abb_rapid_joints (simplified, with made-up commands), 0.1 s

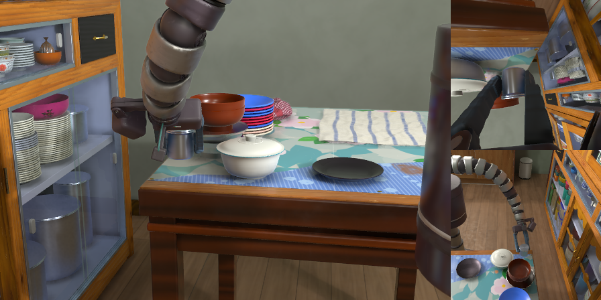R joints -79 29 -10 16 -82 16 139, 259 698 78, 70 36 -62, -47 88 0, 60. Torso joints 406. Camera -816 126 419, 89 36 -28, 37 -93 0
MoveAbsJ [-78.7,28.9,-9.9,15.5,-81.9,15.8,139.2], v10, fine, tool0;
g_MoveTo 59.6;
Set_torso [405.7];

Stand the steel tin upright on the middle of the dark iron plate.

MoveAbsJ [-85.4,28.3,-4.8,16.3,-86.0,15.3,140.3], v300, fine, tool0;
g_MoveTo 45.7;
Set_torso [397.0];
